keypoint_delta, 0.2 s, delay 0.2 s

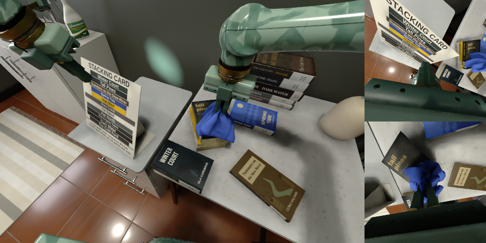R 114 323 299, 0 100 1, 90 0 -43, 9. L -251 231 331, 24 93 26, 96 -19 -20, 0. Base. Head 9 52. Camera 1235, 0 78 62, 100 0 0

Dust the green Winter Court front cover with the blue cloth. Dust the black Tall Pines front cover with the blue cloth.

R500500500504500498496500502 L500500500 B540506500
